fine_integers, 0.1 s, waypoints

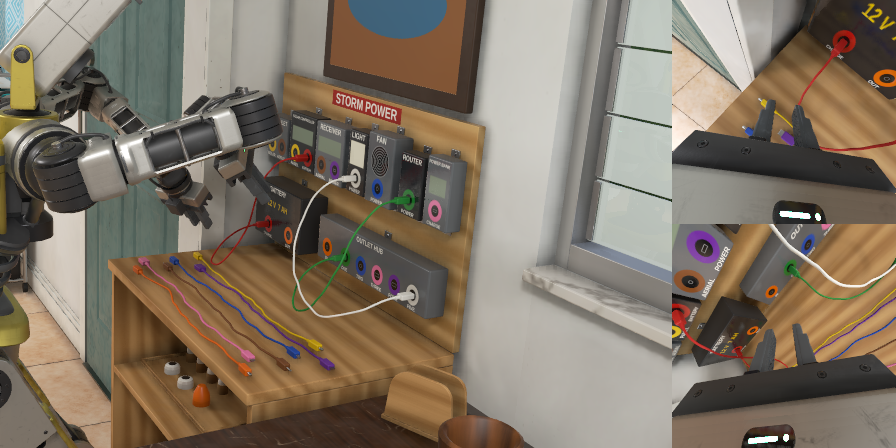R 500 -7 224, 65 -2 -76, -46 -81 -37, 25. L 470 232 101, 57 30 -76, 46 -89 0, 25. Base. Camera -330 -1586 665, 52 81 -27, 85 -52 7
50006,-743,22406,-26362,8674,-9769,2486,47044,23196,10114,-27276,-6699,-9973,2485,0,0,0

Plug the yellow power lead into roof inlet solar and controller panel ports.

48605,-5914,18618,-26792,11862,-9880,2487,45733,23353,8885,-25700,-9661,-9401,2485,12,-3,2
